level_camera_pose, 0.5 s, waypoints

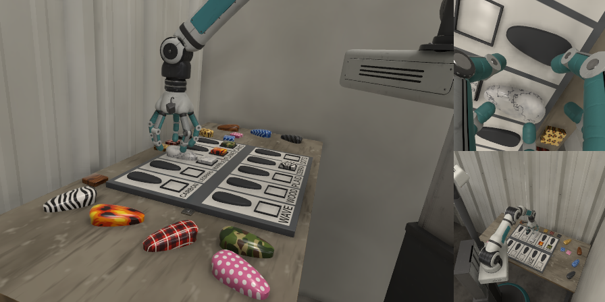R -132 256 834, 0 100 0, -63 0 77, 88, tips 0 -53 146, 48 -15 146, 31 43 146, -30 41 146, -49 -16 146. Base. Camera 330, 3 31 95, 100 -9 0
R467564459500600500437500577088t500500500i500500500m500500500r500500500l500500500 B500500500

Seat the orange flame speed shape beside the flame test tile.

R458564415500600500421500561089i501500500r499502500
